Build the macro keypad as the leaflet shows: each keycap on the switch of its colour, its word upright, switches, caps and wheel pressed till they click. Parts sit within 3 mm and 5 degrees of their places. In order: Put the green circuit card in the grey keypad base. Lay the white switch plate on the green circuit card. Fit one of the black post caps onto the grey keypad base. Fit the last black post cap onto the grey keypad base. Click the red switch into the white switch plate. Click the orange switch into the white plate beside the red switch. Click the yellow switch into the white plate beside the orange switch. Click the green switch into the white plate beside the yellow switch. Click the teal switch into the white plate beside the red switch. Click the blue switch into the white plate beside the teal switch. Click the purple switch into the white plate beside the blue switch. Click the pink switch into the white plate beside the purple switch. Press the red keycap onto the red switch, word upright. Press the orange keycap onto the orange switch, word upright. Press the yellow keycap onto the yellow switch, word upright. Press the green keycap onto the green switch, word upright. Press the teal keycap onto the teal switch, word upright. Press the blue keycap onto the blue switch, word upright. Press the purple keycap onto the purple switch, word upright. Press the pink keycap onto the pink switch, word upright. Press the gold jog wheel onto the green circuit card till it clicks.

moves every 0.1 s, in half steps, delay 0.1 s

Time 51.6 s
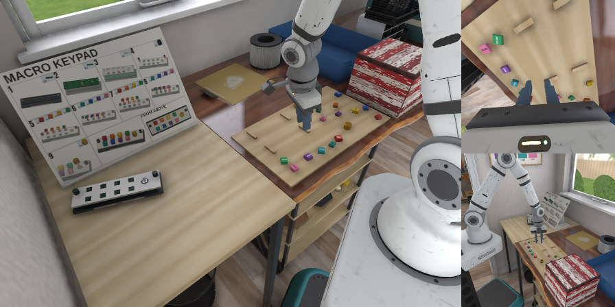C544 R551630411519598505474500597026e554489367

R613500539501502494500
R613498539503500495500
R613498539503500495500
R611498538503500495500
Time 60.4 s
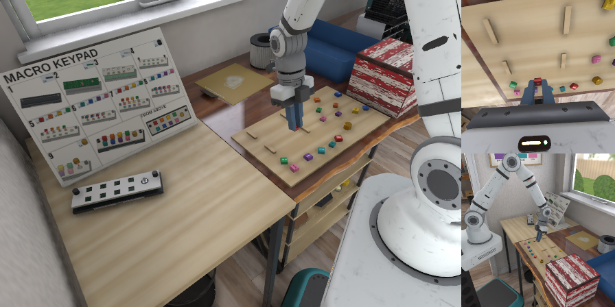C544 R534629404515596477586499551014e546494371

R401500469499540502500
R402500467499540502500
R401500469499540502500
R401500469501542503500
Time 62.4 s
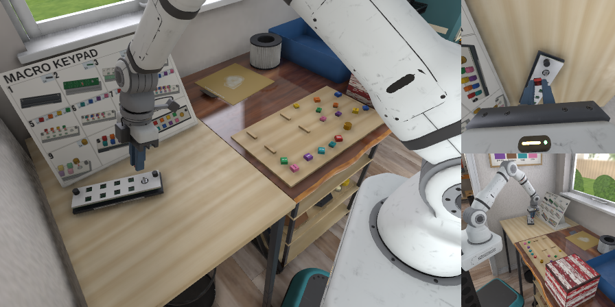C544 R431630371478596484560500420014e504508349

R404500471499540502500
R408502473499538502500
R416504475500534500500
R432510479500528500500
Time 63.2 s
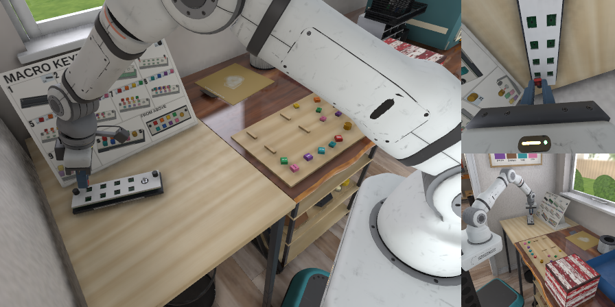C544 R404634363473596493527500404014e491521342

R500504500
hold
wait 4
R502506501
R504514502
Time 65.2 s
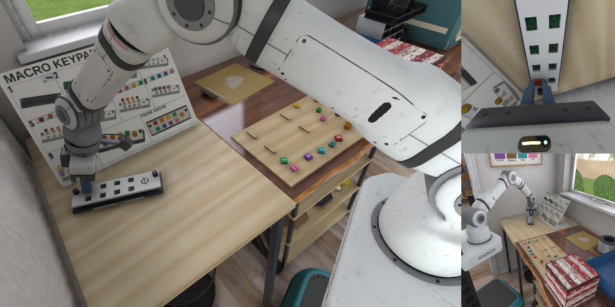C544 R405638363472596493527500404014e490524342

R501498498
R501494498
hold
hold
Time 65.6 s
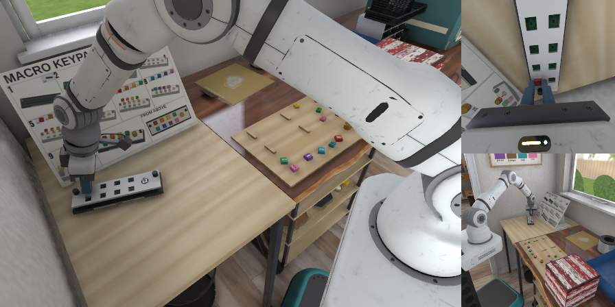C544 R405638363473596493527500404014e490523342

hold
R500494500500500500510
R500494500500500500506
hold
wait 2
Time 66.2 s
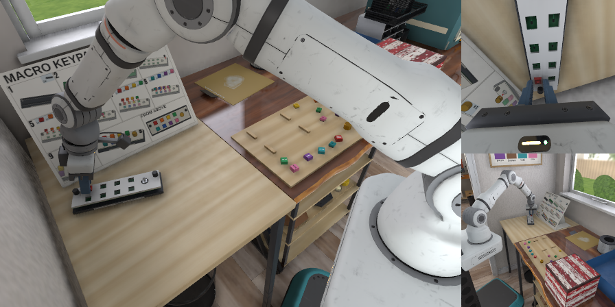C544 R405637363473596493527500404020e490523342

hold
hold
R502484501
R507468504500498500506
R533460515501496498500
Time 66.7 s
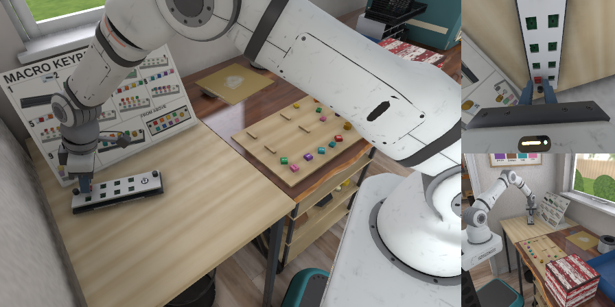C544 R405634363473596493527500404020e491521342

R563466527501492498500
R588480539500488496500
R600492545501484494500
R605500550503484495500
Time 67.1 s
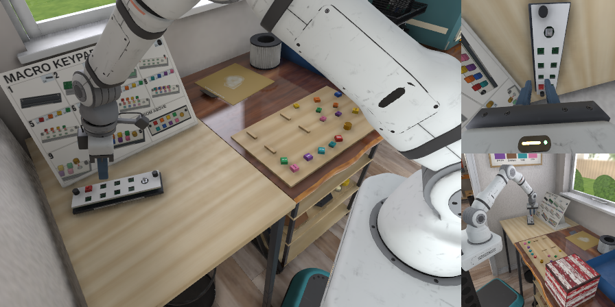C544 R422630371477597491535500406026e500511346

R605500550503484495500
R608500549501484494500
R606500548501484494500
R605502550503484495500
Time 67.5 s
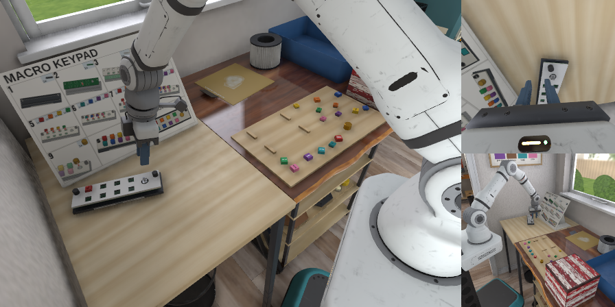C544 R444630381481598490546500411026e510504352

R607500551503484495500
R607500551503484495500
R607500551503486495500
R606502548503486495500
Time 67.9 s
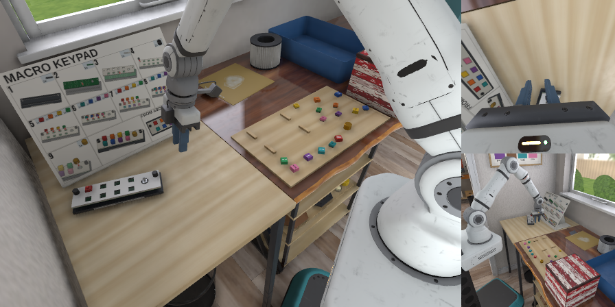C544 R466630392484598490555500417026e520499359

R606500548503484495500
R607500551503484495500
R607500551506484494500
R605500550506484494500
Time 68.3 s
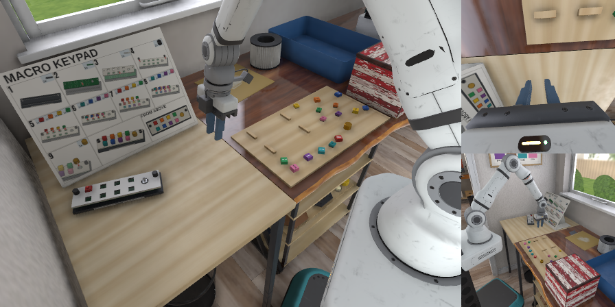C544 R488630403488599490565500424026e530496364

R605500550503484495500
R607502551503486495500
R607500551505486496500
R605500550505484496500
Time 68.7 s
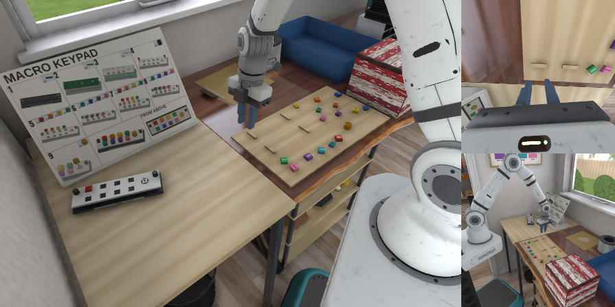C544 R510630413492599492573500431026e541495370

R605500550505484496500
R606500553505484496500
R607500551505484496500
R607500551505486496500
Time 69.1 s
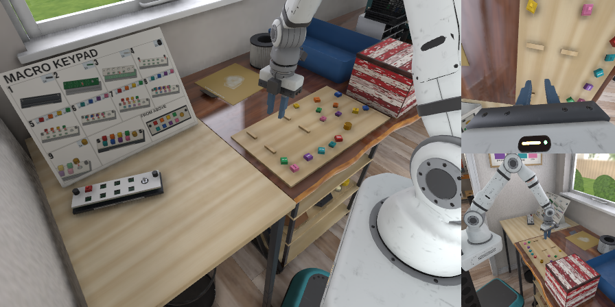C544 R532630424494600494580501440026e552495375

R605500550506486494500
R604498552506484494500
R604498552505484496500
R604500552505486496500
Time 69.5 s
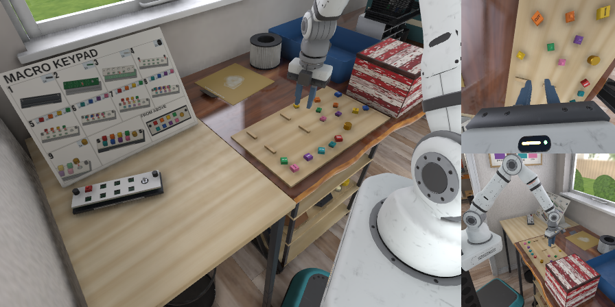C544 R554630434497600496586500450026e564497379

R602502551505486496500
R592506545505486496500
R579512538504488497500
R560520528504490497500
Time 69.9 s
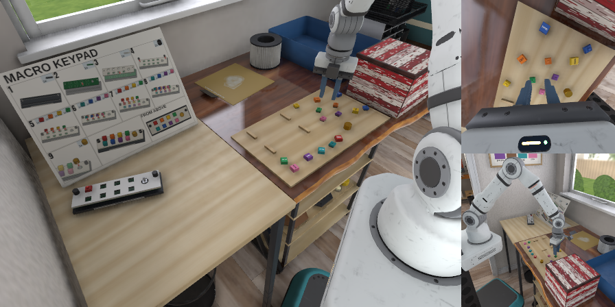C544 R573631444499600499591500458026e573500384

R541526520
R521524511501496498500
R509518505
R502510501
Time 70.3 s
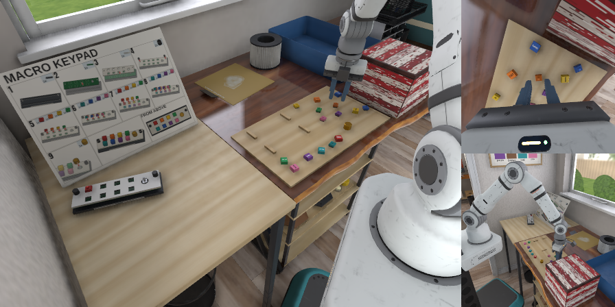C544 R579636447500600500592500462026e576504388

hold
hold
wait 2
R502508501500502500500
R504516502
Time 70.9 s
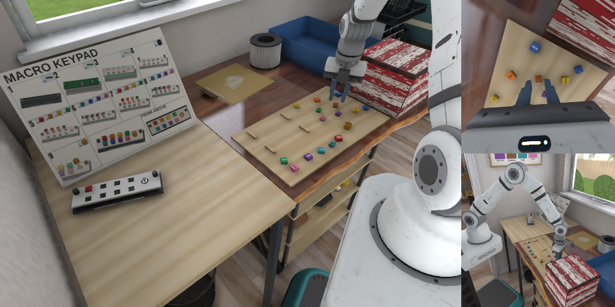C544 R579636447500600500592500461026e576505388

R504520502
R501518503
R500512500
R500508500
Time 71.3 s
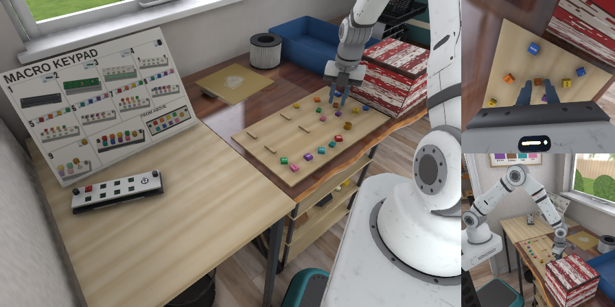C544 R580640447500600500592500461026e577507390

hold
R500502500
R500500500500500500474
hold
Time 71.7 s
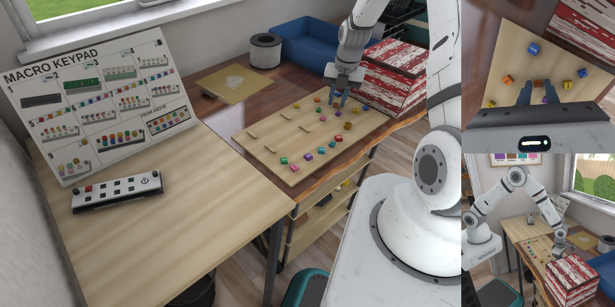C544 R580641447500600500592500461026e577508390

hold
hold
hold
hold
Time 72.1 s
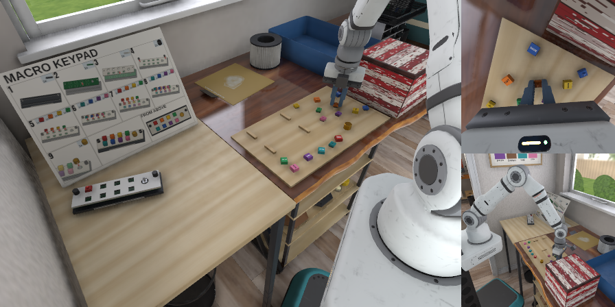C544 R580641447500600500592500461015e577508390

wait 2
R498484499
R495466497
R479450489500496500500
R457448479500492500500
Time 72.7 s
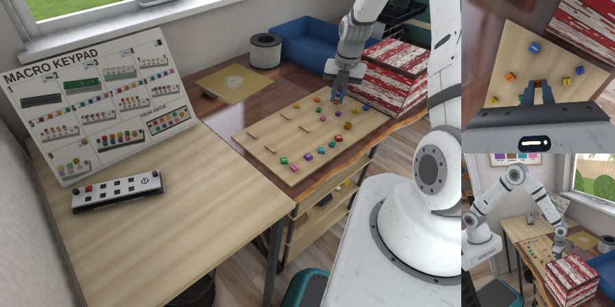C544 R578635446500600500592500462015e576504387

R430462466500490500500
R408482455500490500500
R400494450499488502500
R397498451499488502500
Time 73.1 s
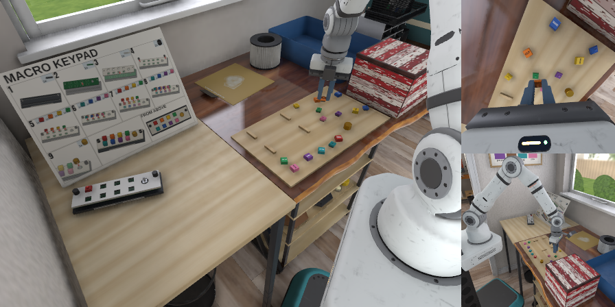C544 R561630438500600500595500469015e566497380

R399500452499488502500
R398500449500488500500
R398500449500488500500
R400500450499488502500
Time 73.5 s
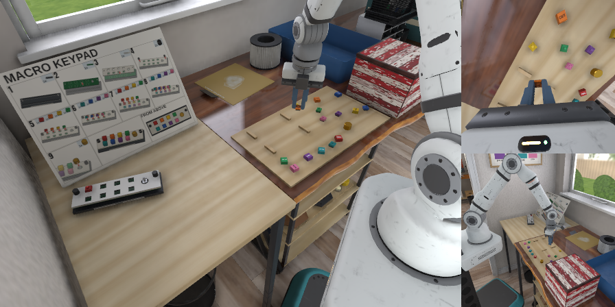C544 R539630427501600500597499477015e554495375

R399500452499490502500
R399500452499490502500
R398500449499488502500
R400500450499488502500
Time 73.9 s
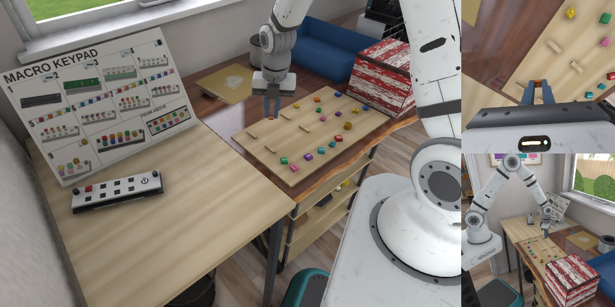C544 R518630417500600500599500485015e543494369

R400500450499488502500
R398500449500488500500
R398500449500488500500
R399498452499488502500
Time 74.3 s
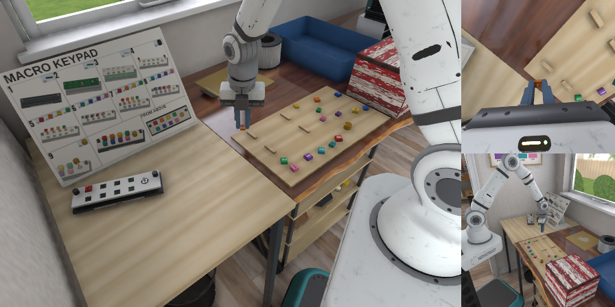C544 R497630406501600500600499494015e531495363

R399498452499488502500
R399498452499488502500
R398500449499488502500
R400500450499488502500
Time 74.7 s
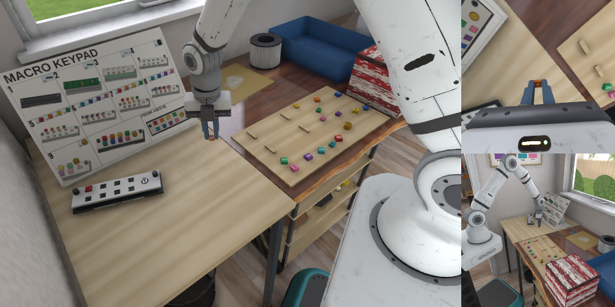C544 R476630396500600500600500503015e520498357

R400500450500488500500
R400500450500488500500
R400498450499488502500
R399498452499488502500
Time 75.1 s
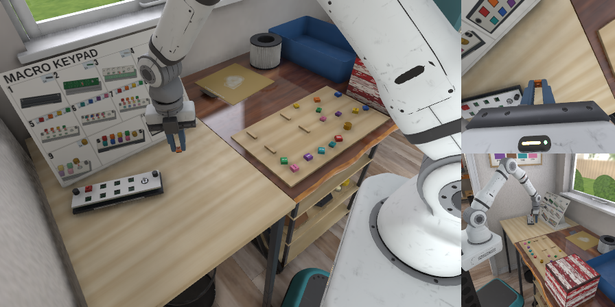C544 R455630385501600500599499511015e510503351

R400500450499490502500
R400500450500490500500
R401498451500488500500
R403500452499488502500
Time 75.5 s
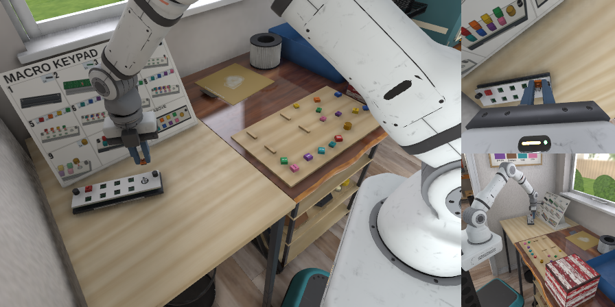C544 R433630375501600500598499519015e499511345

R412502457499490502500
R424506463499492502500
R441510470499494502500
R455514478500494500500
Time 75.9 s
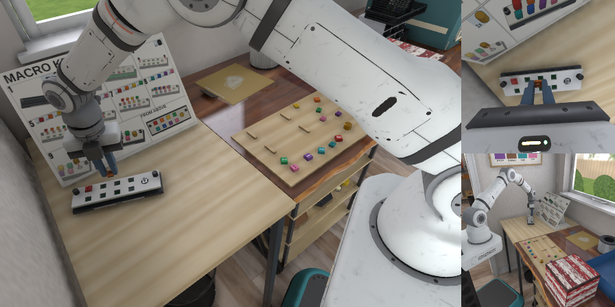C544 R417631367500600499597500525015e491521341

R474516488
R489516494
hold
hold
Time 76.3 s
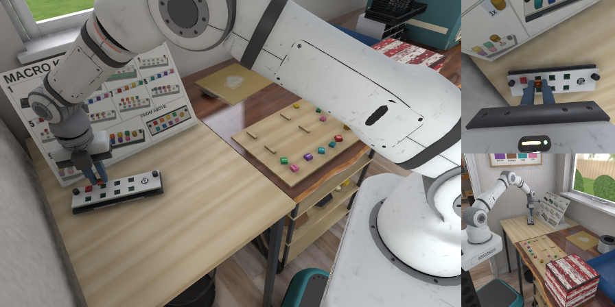C544 R414634365501600500596499527015e488525340

hold
hold
R500500500
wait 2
R499506502
R499514502
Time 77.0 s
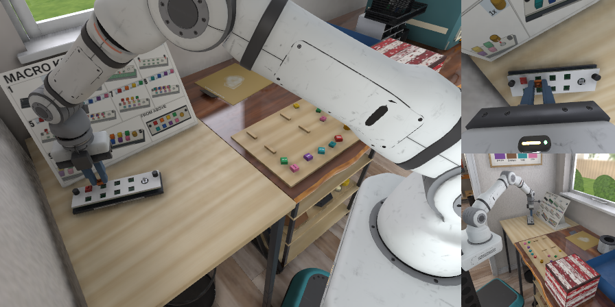C544 R414635365501600500596500527015e488525340

R499516502
R499512502
R500508500
R500510500
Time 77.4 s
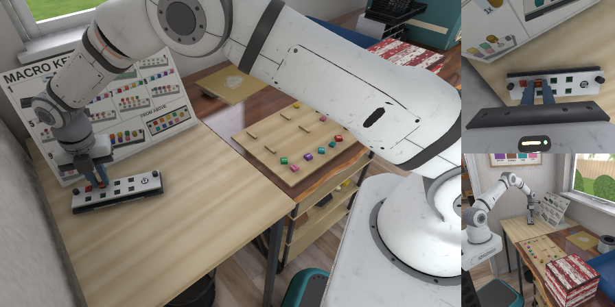C544 R413637366501600500596499527015e487527341

R500512500
R500516500
R500520500
R500526500500500500500
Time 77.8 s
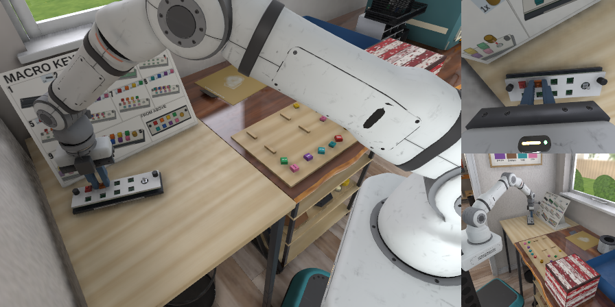C544 R414638366500600500596500527015e487528341

R500526500
R500526500500500500500
hold
hold
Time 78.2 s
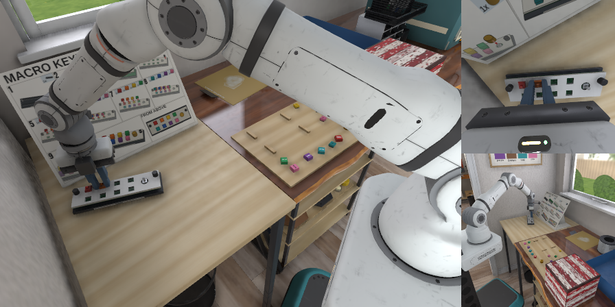C544 R414639366500600500596500527015e487528341

R500510500
R500496500
R500494500
hold
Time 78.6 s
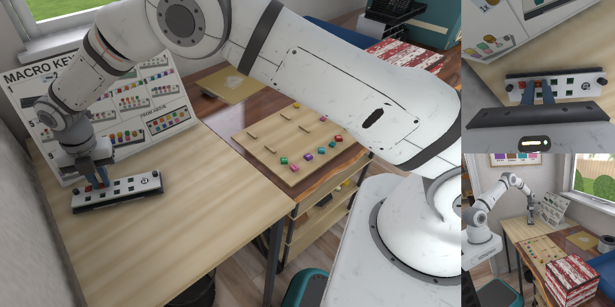C544 R414639366500600500596500527015e487527341

hold
R500494500500500500510
R500494500500500500505
hold
hold
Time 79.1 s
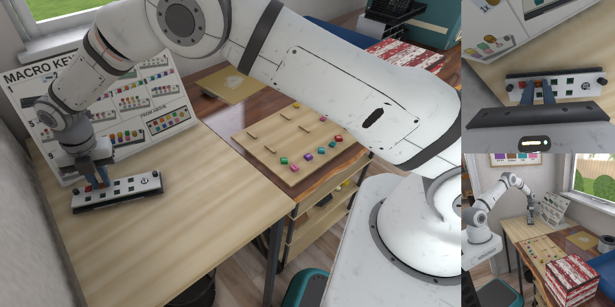C544 R413638366500600500596500527020e487527341

hold
hold
hold
R503482499
R507466504500500500506
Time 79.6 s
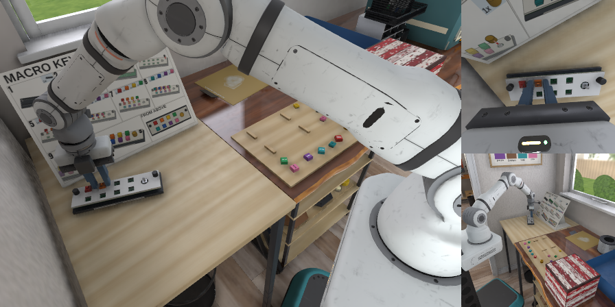C544 R414638366500600500596500527020e488526341

R531460519
R561468535
R584480550500498500500
R597490557
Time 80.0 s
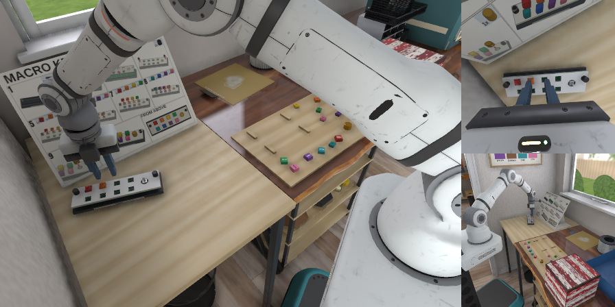C544 R422630371500600500596500527026e495516344

R599498561
R601500562
R601500562501498498500
R601500562
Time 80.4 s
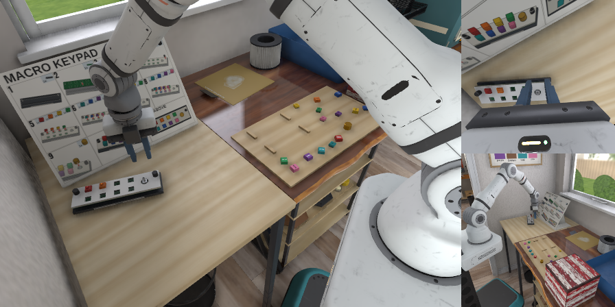C544 R443630384500600500596500528026e505507351

R599500561
R599500561
R602500560500498500500
R601500562
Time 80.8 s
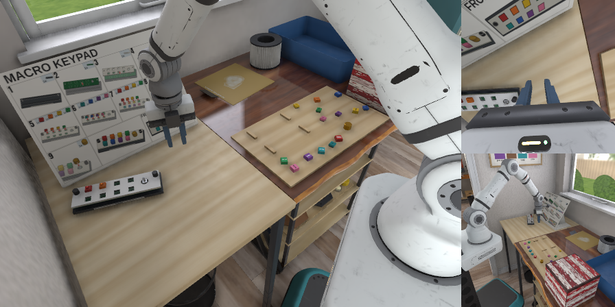C544 R463630396500600500596500529026e516502358

R601500562501498498500
R599500561
R599500561
R601500562
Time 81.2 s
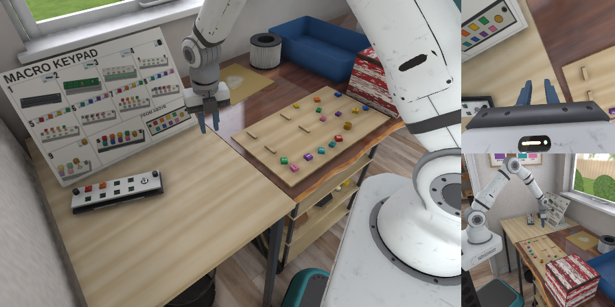C544 R484630409500600500595500530026e527499365

R601500562501498498500
R602500560
R599500561
R601498562500498500500
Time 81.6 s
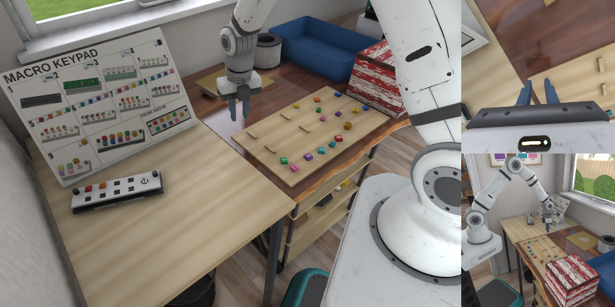C544 R505630422500600500595500531026e538498372

R601500562
R601500562
R600500559501498498500
R597500557
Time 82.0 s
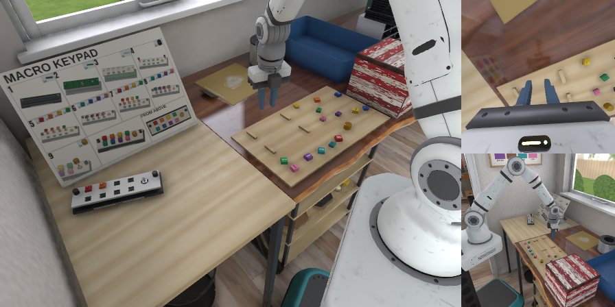C544 R526630435499600500595501532026e549500379

R588504552
R577512546
R558520536
R540526526
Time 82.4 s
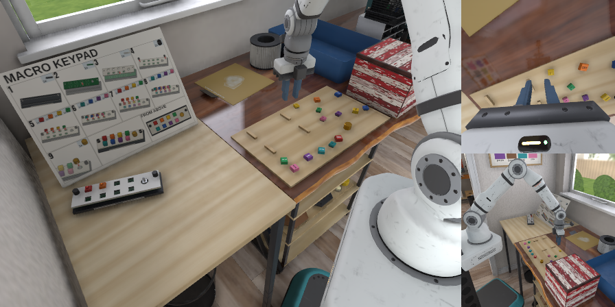C544 R544632446499600500594501533026e558503385

R522526514
R509520505
hold
hold
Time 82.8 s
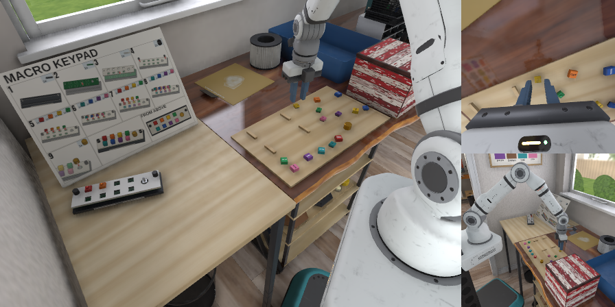C544 R548636448500600500594500533026e559506388

hold
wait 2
R497508501500496500500
R497516501
R500520500
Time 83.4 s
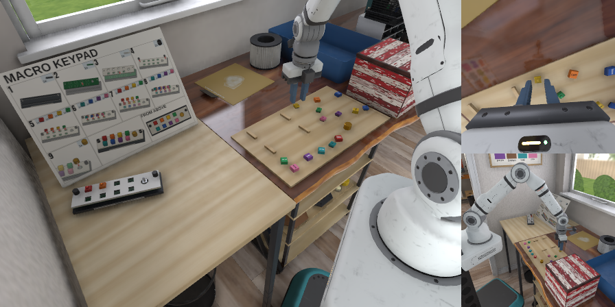C544 R548637448500600500594500534026e559507389

R500518500
R500514500
R500508500
hold
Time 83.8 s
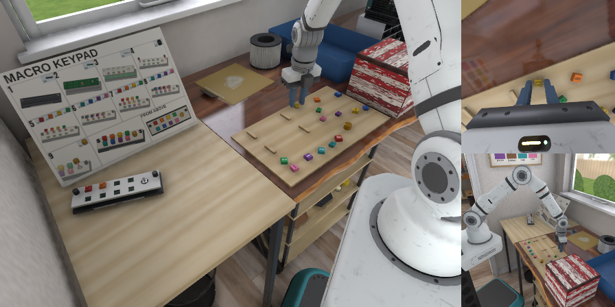C544 R547641448500600500594500535026e558509390

hold
R500500500500498500474
hold
hold
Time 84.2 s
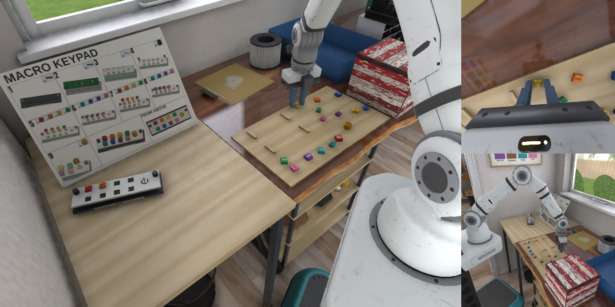C544 R548641448500600500594500535025e558509390

hold
hold
hold
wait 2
R500484500
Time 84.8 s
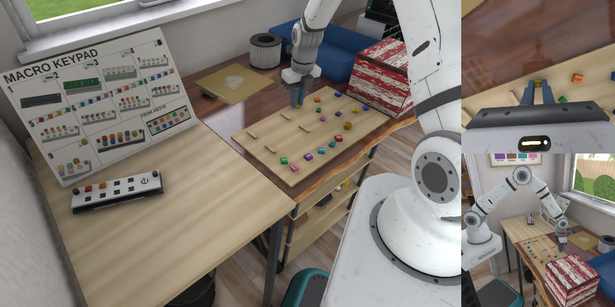C544 R548641448500600500594500535015e558509390

R496466498
R480450487500502500500
R459448471
R433462457
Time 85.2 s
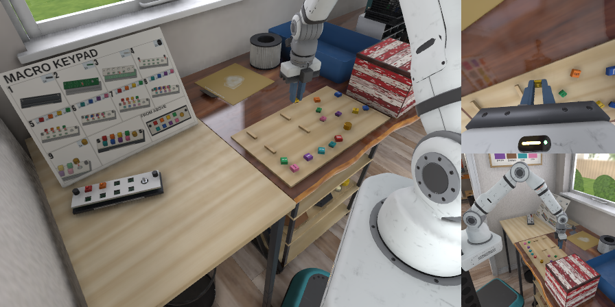C544 R543632445500600500594500535015e557503385

R415482447500502500500
R404494441
R403498440
R405500440499502502500
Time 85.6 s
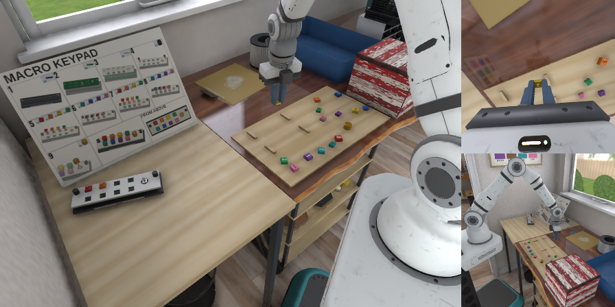C544 R525630434500600501594499534015e547499377

R405500440
R405500440
R404500439500502500500
R405500440
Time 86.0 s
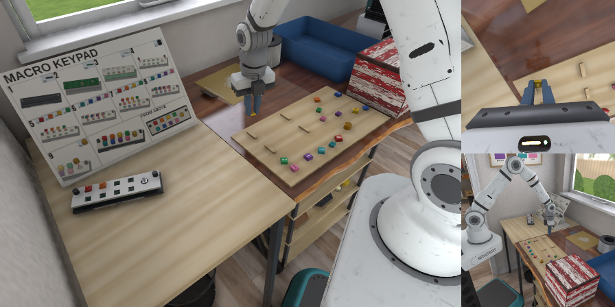C544 R505630421500600501595499532015e536498371

R405500440499502502500
R405500440
R404500441499502502500
R404500441
